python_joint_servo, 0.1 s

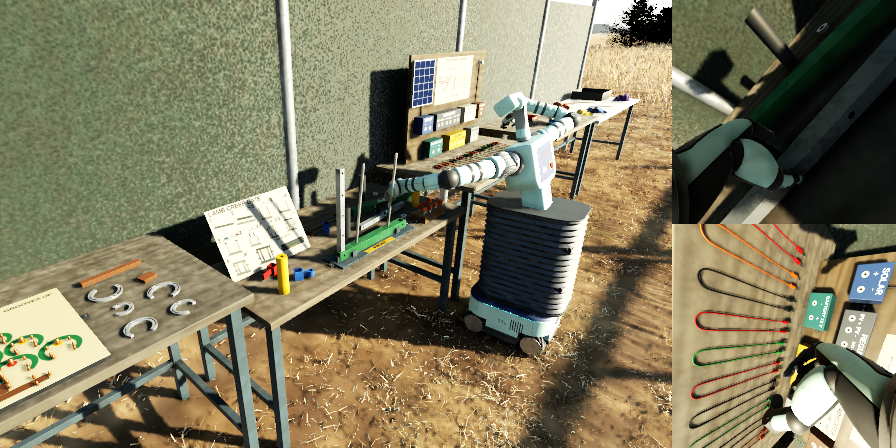R joints 103 141 -65 127 118 -93 3, 353 -534 350, -3 -72 -69, 89 29 -35, 15, tips 14 20 90, 14 59 92, 6 36 62. L joints 59 82 -59 77 94 -39 21, 621 475 25, 0 0 -100, -100 5 0, 18, tips 13 -25 106, 18 -56 107, 3 -55 108. Torso joints 124. Base. Camera -501 2184 883, 59 -70 -41, -77 -64 -2
right.servo_j([1.802, 2.458, -1.138, 2.212, 2.052, -1.621, 0.051])
right.gripper.move(0.015)
right.move_thumb(0.014, 0.020, 0.090)
right.move_index(0.014, 0.059, 0.092)
right.move_middle(0.006, 0.036, 0.062)
left.servo_j([1.034, 1.428, -1.033, 1.350, 1.646, -0.681, 0.371])
left.gripper.move(0.018)
left.move_thumb(0.013, -0.025, 0.106)
left.move_index(0.018, -0.056, 0.107)
left.move_middle(0.003, -0.055, 0.108)
torso.move(0.124)
base.move(0.000, 0.000, 0.000)

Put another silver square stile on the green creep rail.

right.servo_j([1.804, 2.461, -1.141, 2.214, 2.051, -1.619, 0.048])
right.move_index(0.015, 0.059, 0.091)
left.servo_j([1.059, 1.469, -1.018, 1.387, 1.673, -0.730, 0.394])
left.gripper.move(0.003)
left.move_thumb(0.014, -0.048, 0.098)
left.move_index(0.017, -0.044, 0.104)
left.move_middle(0.003, -0.044, 0.103)
